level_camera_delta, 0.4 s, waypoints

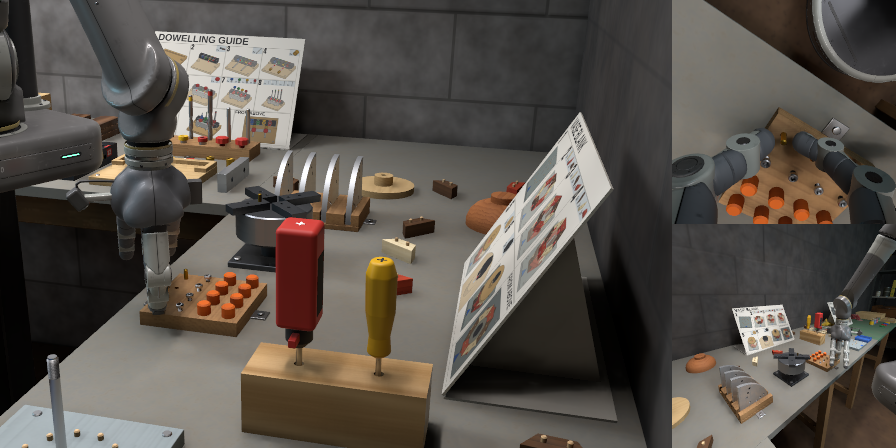R -229 434 963, 0 100 0, -30 0 95, 16, tips 0 -21 176, 30 125 157, 0 18 178, -30 125 157. Camera 478, 1 33 95, 100 -3 0

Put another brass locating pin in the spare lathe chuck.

R500500500500500500490t500505500i500500500m500496500r500500500
